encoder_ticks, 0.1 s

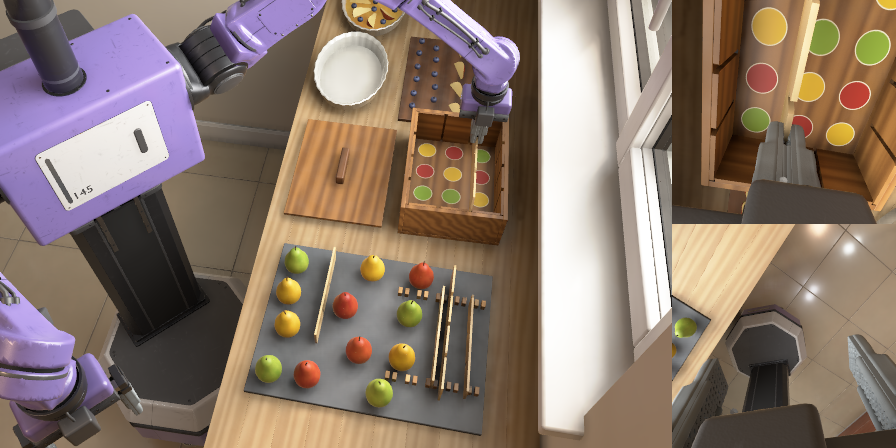R joints 154 4 11 75 21 -97 39, 552 -207 400, 0 0 -100, 0 -100 0, 94. L joints 154 44 -41 82 0 -58 -76, 353 674 151, -2 2 -100, -71 -70 0, 3. Torso joints 811. Base. Camera 929 -111 1205, -45 33 -83, 60 80 -1
3802,2094,2178,2898,2282,948,2496,94,3799,2547,1581,2979,2048,1384,1184,3,811,0,0,2048

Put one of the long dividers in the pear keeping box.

3802,2095,2178,2898,2282,948,2496,94,3803,2561,1580,2977,2047,1392,1174,0,811,0,0,2048
